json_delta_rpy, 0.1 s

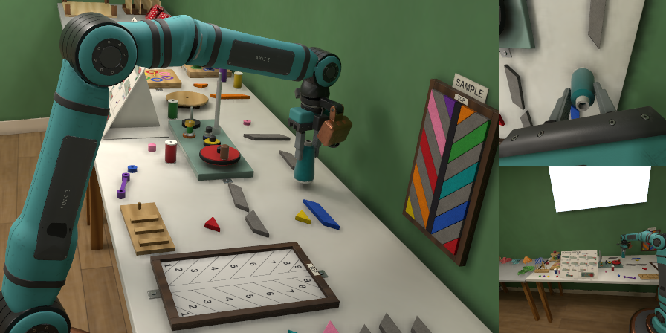R 764 -49 92, 0 0 -100, 100 -7 0, 41. Base. Camera -262 -1081 690, 58 71 -41, 80 -60 8

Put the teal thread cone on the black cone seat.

{"arm": {"position": {"x": -4.7, "y": 15.7, "z": 15.0}, "rotation": {"roll": 0.0, "pitch": 0.2, "yaw": -3.5}, "grip": 0.28}}
